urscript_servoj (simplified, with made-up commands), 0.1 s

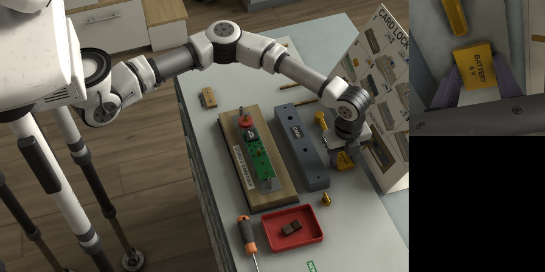R joints -22 89 96 76 90 85 36, 824 -168 876, 0 1 -100, 100 -1 0, 41. Torso joints 663. Base. Camera 374 -911 2013, 8 64 -77, 97 -24 -10
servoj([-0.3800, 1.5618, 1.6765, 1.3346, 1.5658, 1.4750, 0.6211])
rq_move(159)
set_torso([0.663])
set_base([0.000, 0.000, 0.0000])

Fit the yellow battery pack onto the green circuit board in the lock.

servoj([-0.3845, 1.5948, 1.6530, 1.3439, 1.5404, 1.5050, 0.6189])
rq_move(180)
set_base([0.000, 0.000, 0.0001])
